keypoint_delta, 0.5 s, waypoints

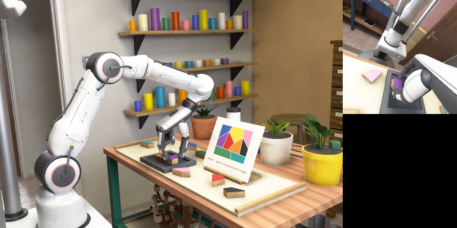R -14 423 1292, -1 100 -2, -96 -1 -27, 22, tips 21 36 176, 22 93 178, 10 64 89, -15 61 79, -31 60 72. Base. Camera 483, -1 20 98, 100 4 0

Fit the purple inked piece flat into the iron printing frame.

R503512498486499495515499504t501510498i501490498m500500500r500500500l501500500 B500500500
